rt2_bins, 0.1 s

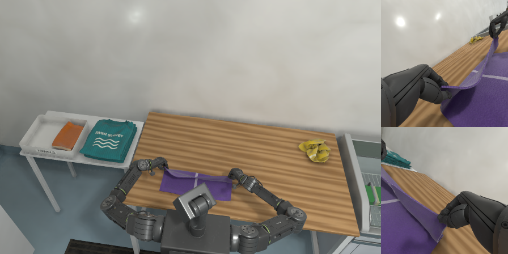R 581 -180 113, 24 36 -90, 89 28 35, 0, tips 11 37 104, 18 39 105, 3 42 107, -11 38 103, -23 40 92. L 601 201 104, 11 -46 -88, -80 48 -35, 0, tips 12 -31 105, 18 -41 105, 2 -43 107, -11 -39 102, -24 -40 92. Base. Camera -525 -18 1651, 69 5 -72, 11 -99 3

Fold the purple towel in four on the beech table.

0 124 129 124 127 123 127 255 128 128 128 128 128 128 128 128 128 128 128 128 128 128 128 125 129 125 128 122 128 255 128 128 128 128 128 128 128 128 128 128 128 128 128 128 128 128 128 128
